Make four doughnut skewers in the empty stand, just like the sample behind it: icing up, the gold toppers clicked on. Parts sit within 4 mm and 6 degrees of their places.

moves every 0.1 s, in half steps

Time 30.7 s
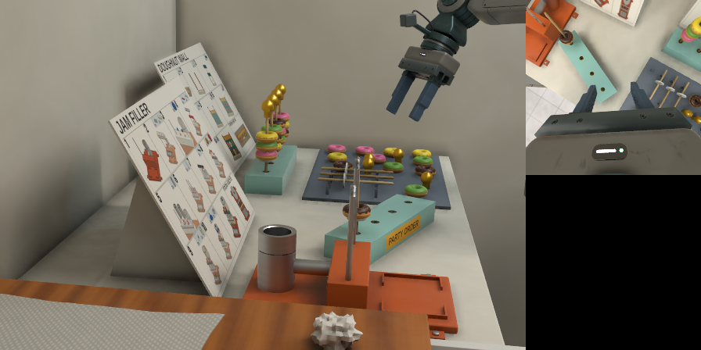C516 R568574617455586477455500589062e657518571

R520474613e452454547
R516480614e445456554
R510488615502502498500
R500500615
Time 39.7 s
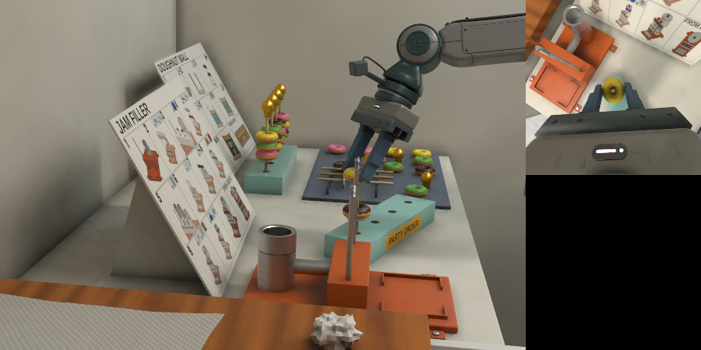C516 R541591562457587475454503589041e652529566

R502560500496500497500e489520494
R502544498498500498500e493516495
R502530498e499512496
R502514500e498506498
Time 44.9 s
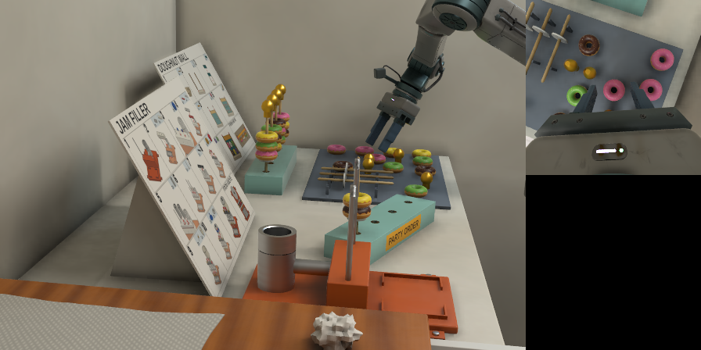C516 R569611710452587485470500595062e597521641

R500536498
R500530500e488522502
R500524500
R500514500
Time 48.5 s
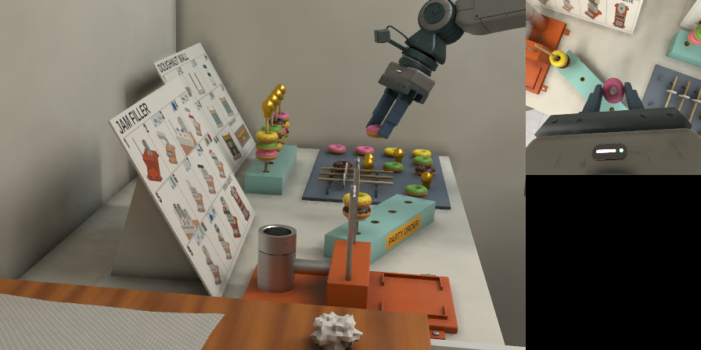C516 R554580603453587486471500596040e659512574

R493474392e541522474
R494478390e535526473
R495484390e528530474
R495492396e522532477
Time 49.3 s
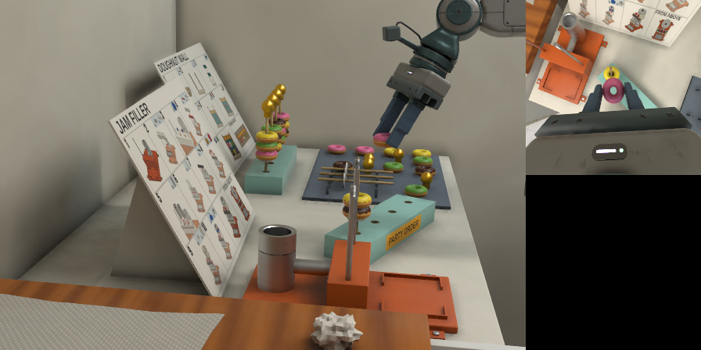C516 R552576567453587486471500596040e667523566

hold
hold
R500500500500500502500
hold
hold
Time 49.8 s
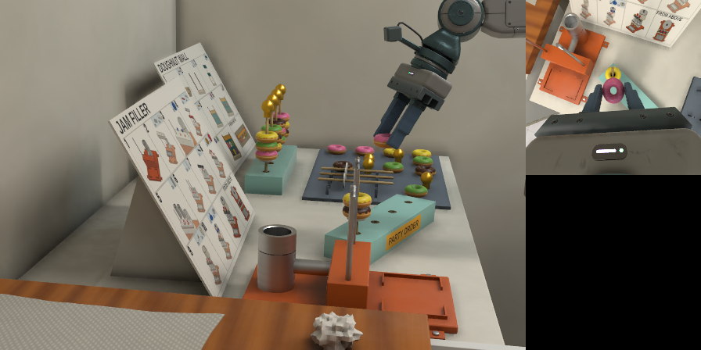C516 R553576566452587486471500596040e668523565

hold
hold
R500500502
hold
R499500504
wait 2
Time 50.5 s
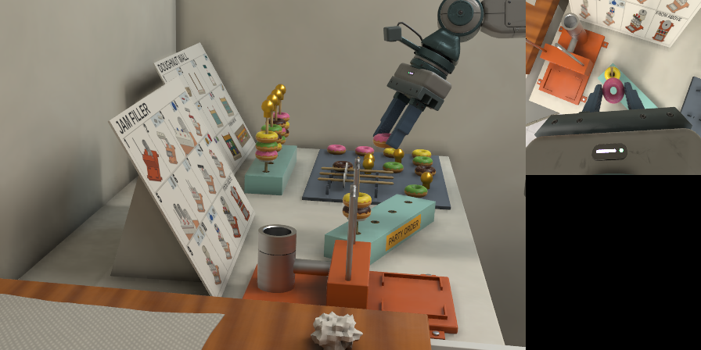C516 R552576566452587486471500596040e668523565

hold
R486500496
R471500493
R457502489
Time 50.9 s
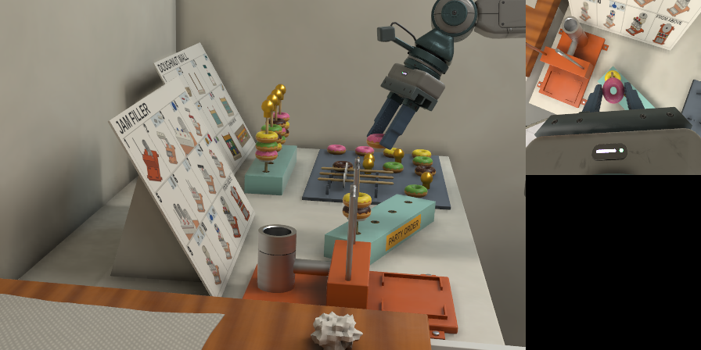C516 R549576565452587486471500596040e665524566

R451502490e451516502
R457504489e455518501
R469512491e467514501
R485522494e482512499
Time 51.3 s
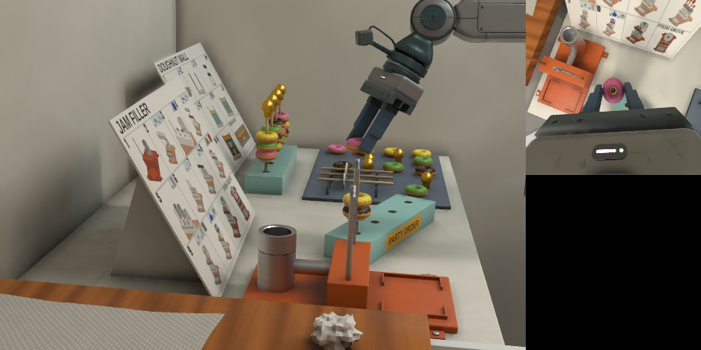C516 R541578563452587486471500596040e657527566

R494532497498500500500e493514495
R500546498496500497500e493514495
R500556498494500497500e490514496
R500556500492500497500e490514496
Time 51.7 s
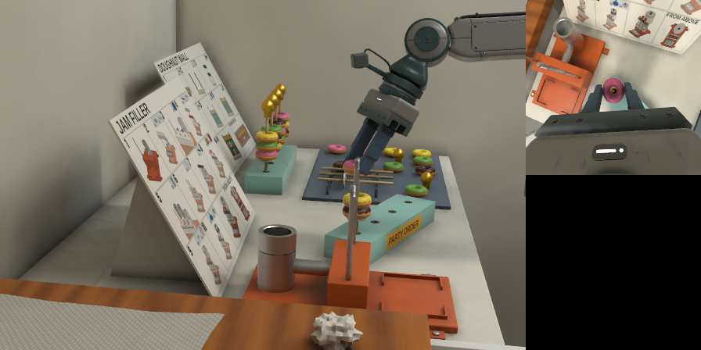C516 R540586563454587484471502596040e655530565

R502550500494500497500e490514496
R502536500e495514495
R502524498e496510497
R502512498e500504498
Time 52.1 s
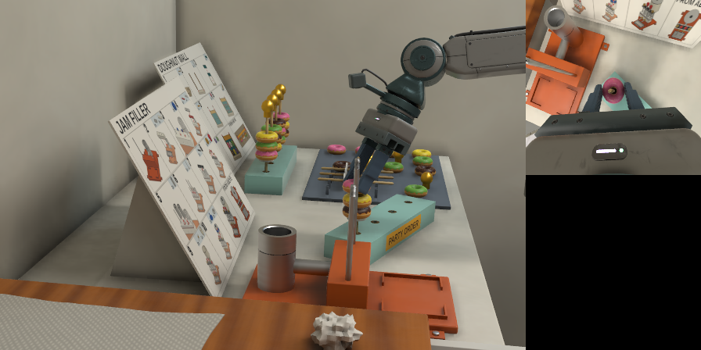C516 R541595562455587482471505596040e654532564

R500506500500500498516
hold
hold
R502500500
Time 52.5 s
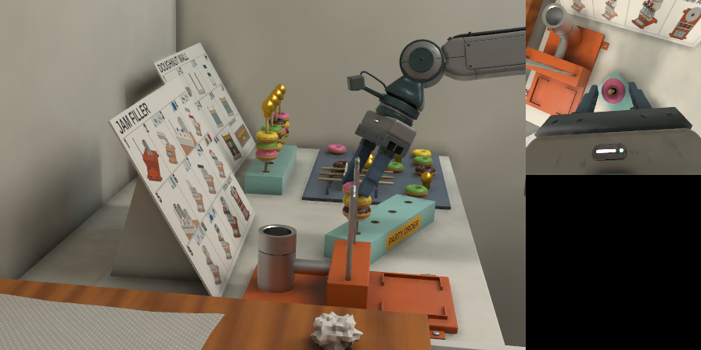C516 R541595562455588482471505596056e653533564

hold
hold
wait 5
R510488504500500502500
R521474509502498502500
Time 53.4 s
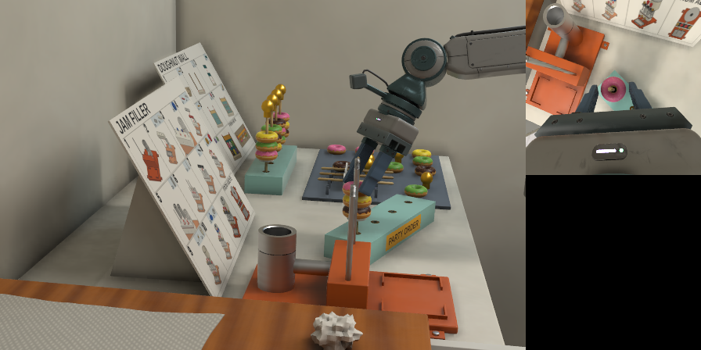C516 R541594563455587482471505596056e654532564

R537458524506498503500
R548454542508496501500e546468503
R552472567509492495500e535464510
R551496587508490489500e511460518
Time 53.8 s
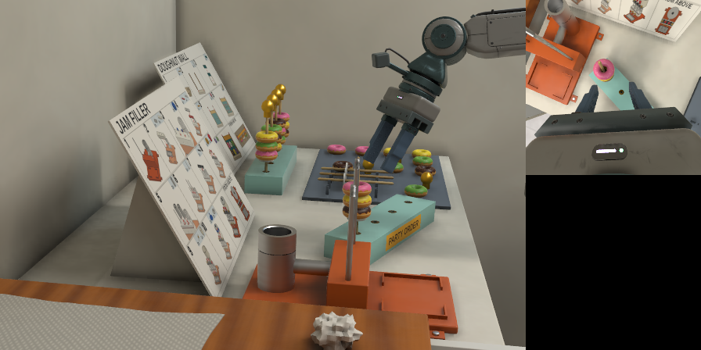C516 R552587573456589484466500594056e662525565

R547512599506488485500e496460522
R549516601507488483487e486464524
R547516601506488485500e482468523
R547518599506488485500e478470525
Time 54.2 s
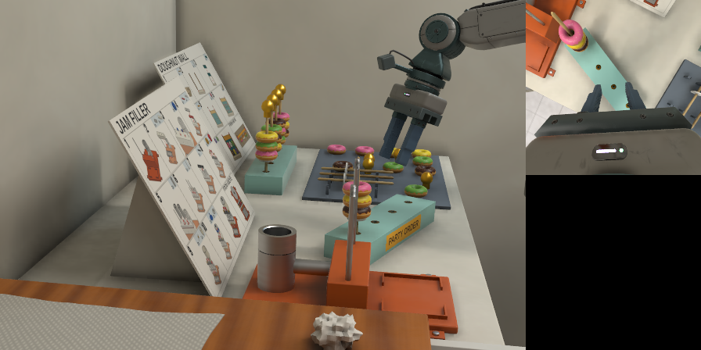C516 R562590594467593485458500591043e661517570

R547518601508486485500e474474526
R547516601509486483500e472476526
R547516601509488483500e465480527
R547516601508488485500e466482525
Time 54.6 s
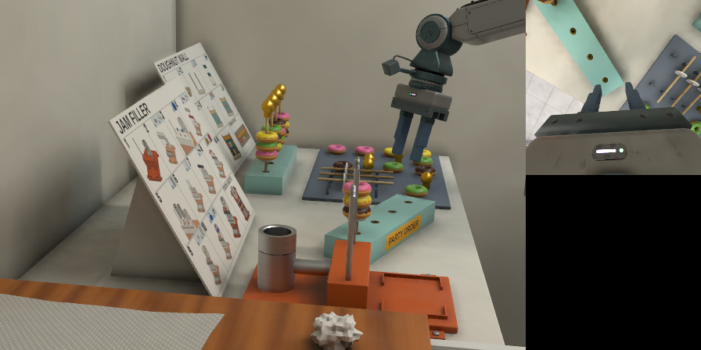C516 R571594615479597488450500586043e655512576

R547516601508488485500
R547516601508488485500
R547516601510488485500
R547516601510486485500e457494528
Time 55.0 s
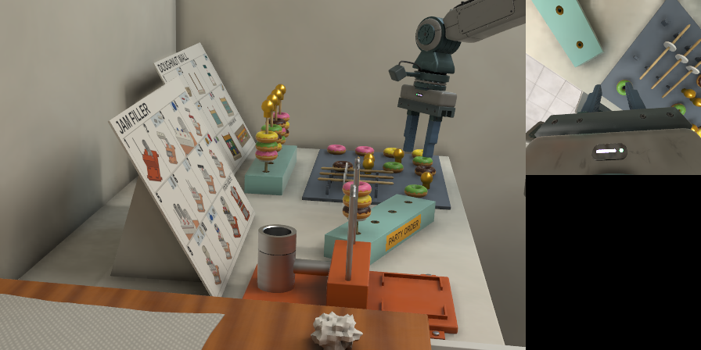C516 R581597636490599492442500581043e647508582

R547518601510486485500e451500527
R545522596510488487500
R538534581510490489500
R529544561508492491500
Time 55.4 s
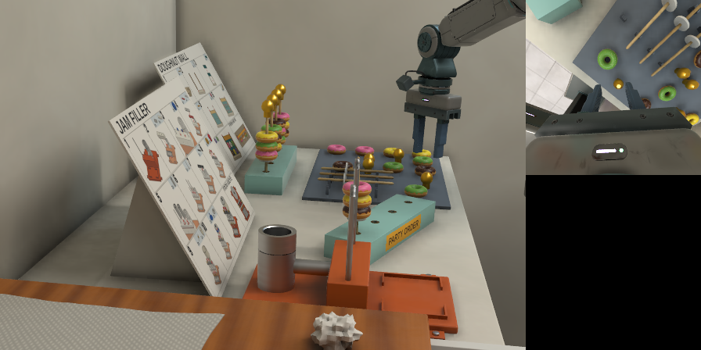C516 R589601653498600498436500577043e636508588

R515544535
R506536515
R501520504502500500500
hold
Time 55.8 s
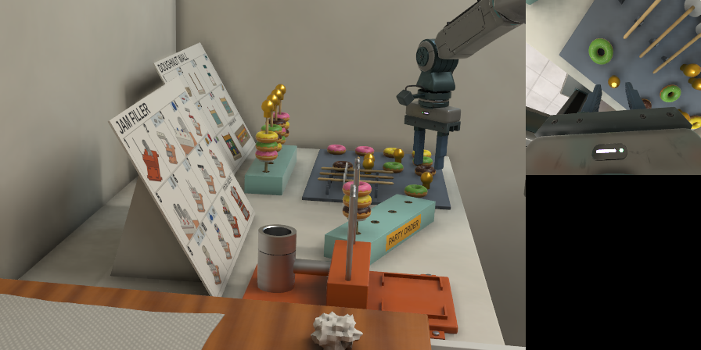C516 R591609658500600500434500575043e631510591

R500500498
hold
R500500500
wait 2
R500514502
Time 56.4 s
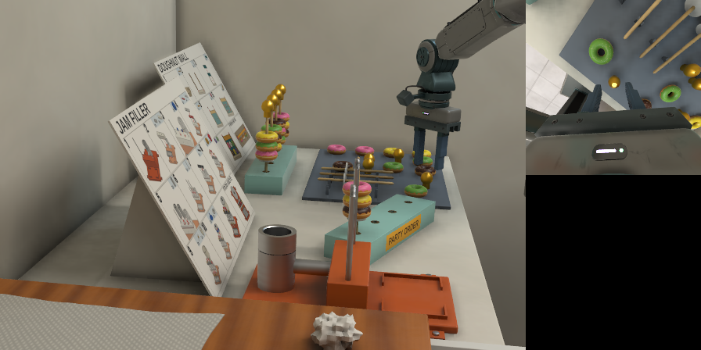C516 R591609658500600500434500575043e631510590

R500528502
R499536504e478520500
R502538502e476522498
R502534502
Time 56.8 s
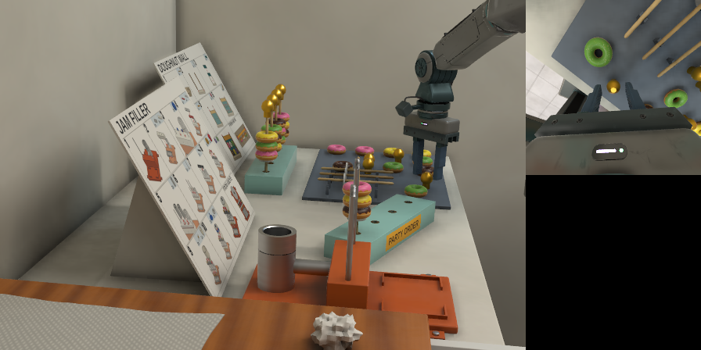C516 R591616658500600500434500575043e627514591

R500526500
R500514500
R500506500
hold
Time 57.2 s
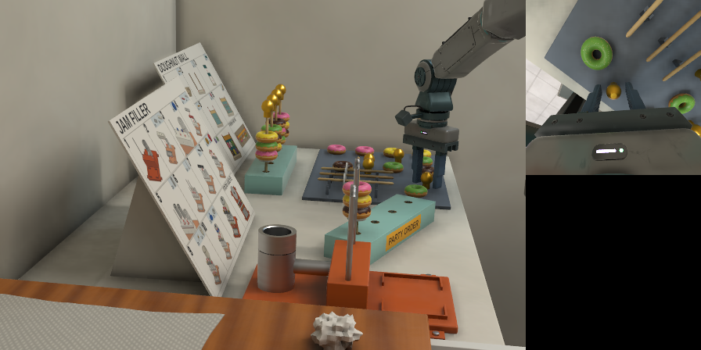C516 R591619658500600500434500575043e624515591

hold
R500500500500500500460
R500500500500500500460
R500500500500500500468
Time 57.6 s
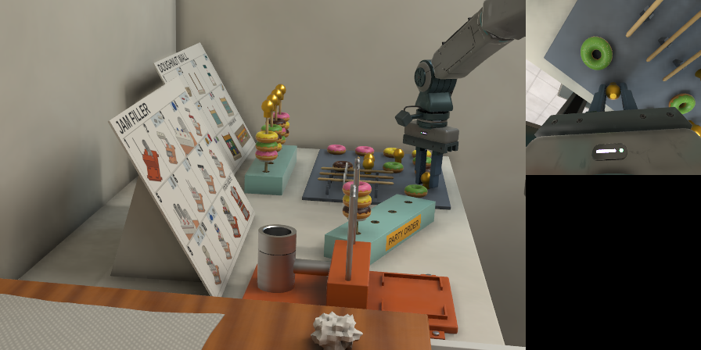C516 R591619658500600500434500575025e624515591

hold
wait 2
R493486493
R482470483
R471450467
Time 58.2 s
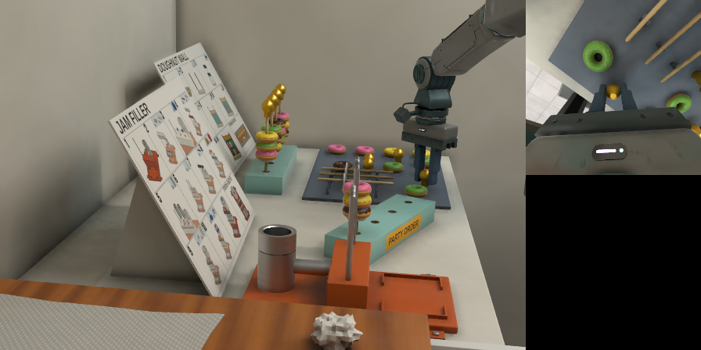C516 R590618657500600500434500575025e626514590

R459438453e543490474
R454432434500502500500e548496467
R454436420e550498468
R456444410e548500469
